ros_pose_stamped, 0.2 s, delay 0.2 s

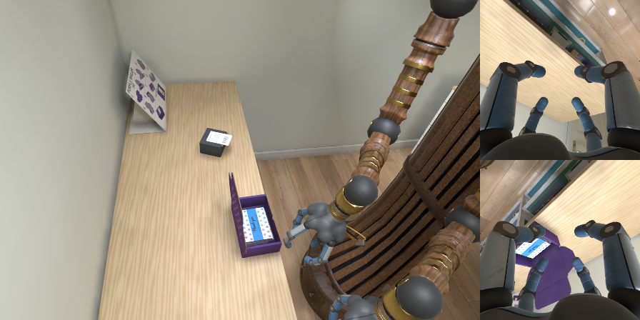R 567 199 230, 37 0 -93, 92 9 37, 82, tips 0 -51 179, 51 0 178, 0 50 179, -51 0 179. L 545 470 222, 32 1 -95, -94 11 -32, 82, tips 0 51 179, 50 0 179, 0 -51 179, -50 0 179. Base. Camera 875 618 1107, -14 -67 -73, -99 15 5
right_pose: {position: {x: 0.5666, y: 0.1988, z: 0.2299}, orientation: {x: 0.661, y: 0.726, z: 0.130, w: 0.139}}
right_gripper: {position: 0.0817}
right_thumb: {thumb_x: 0.0000, thumb_y: -0.0509, thumb_z: 0.1791}
right_index: {index_x: 0.0507, index_y: -0.0003, index_z: 0.1785}
right_middle: {middle_x: -0.0001, middle_y: 0.0504, middle_z: 0.1789}
right_ring: {ring_x: -0.0506, ring_y: 0.0003, ring_z: 0.1786}
left_pose: {position: {x: 0.5453, y: 0.4701, z: 0.2217}, orientation: {x: -0.659, y: 0.735, z: -0.104, w: 0.126}}
left_gripper: {position: 0.0819}
left_thumb: {thumb_x: 0.0000, thumb_y: 0.0507, thumb_z: 0.1790}
left_index: {index_x: 0.0502, index_y: -0.0001, index_z: 0.1787}
left_middle: {middle_x: 0.0001, middle_y: -0.0508, middle_z: 0.1790}
left_ring: {ring_x: -0.0505, ring_y: -0.0003, ring_z: 0.1790}
base: {forward: 0.0000, left: 0.0000, turn_left: 0.000}

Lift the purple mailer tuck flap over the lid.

right_pose: {position: {x: 0.6240, y: 0.1560, z: 0.2604}, orientation: {x: 0.593, y: 0.772, z: 0.133, w: 0.187}}
right_gripper: {position: 0.0820}
right_thumb: {thumb_x: 0.0000, thumb_y: -0.0514, thumb_z: 0.1786}
right_index: {index_x: 0.0510, index_y: -0.0003, index_z: 0.1786}
right_middle: {middle_x: 0.0000, middle_y: 0.0512, middle_z: 0.1785}
right_ring: {ring_x: -0.0509, ring_y: 0.0003, ring_z: 0.1783}
left_pose: {position: {x: 0.5722, y: 0.4275, z: 0.2126}, orientation: {x: -0.548, y: 0.812, z: -0.085, w: 0.180}}
left_gripper: {position: 0.0823}
left_thumb: {thumb_x: 0.0000, thumb_y: 0.0503, thumb_z: 0.1792}
left_index: {index_x: 0.0509, index_y: 0.0000, index_z: 0.1789}
left_middle: {middle_x: 0.0001, middle_y: -0.0512, middle_z: 0.1790}
left_ring: {ring_x: -0.0508, ring_y: -0.0003, ring_z: 0.1791}
base: {forward: -0.0001, left: 0.0003, turn_left: 0.001}
